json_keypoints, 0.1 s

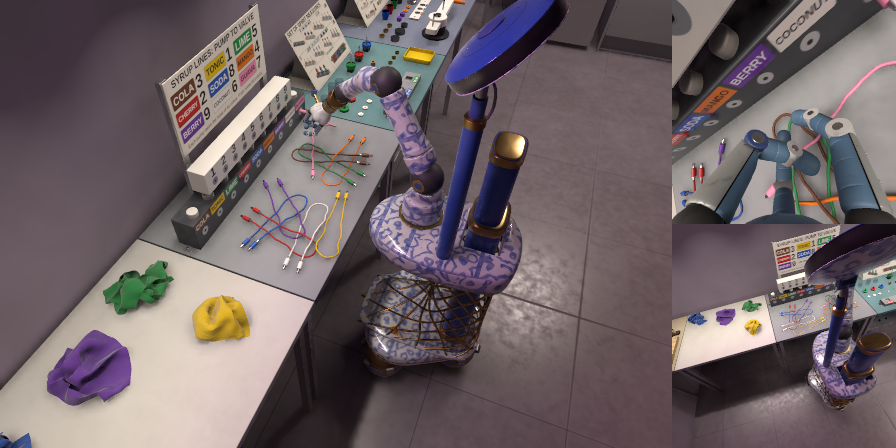R 612 -214 958, 65 10 -75, -68 -37 -63, 26, tips 0 28 103, 15 9 147, -15 9 146. Base. Camera -143 1226 2169, 27 -62 -74, -92 -39 -1
{"arm": {"points": [534.7, -225.6, 1048.1, 628.1, -205.0, 972.1, 596.8, -222.2, 943.0], "thumb": [0.0, 28.0, 102.6], "index": [15.4, 9.0, 146.9], "middle": [-15.1, 8.5, 146.2]}, "base": [0.0, 0.0, 0.000]}

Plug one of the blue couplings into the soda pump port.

{"arm": {"points": [531.5, -164.4, 1046.9, 618.3, -130.2, 968.0, 588.5, -150.8, 939.7], "thumb": [0.0, 27.9, 102.7], "index": [15.1, 9.3, 147.0], "middle": [-15.5, 9.0, 146.3]}, "base": [-0.1, 0.0, 0.000]}
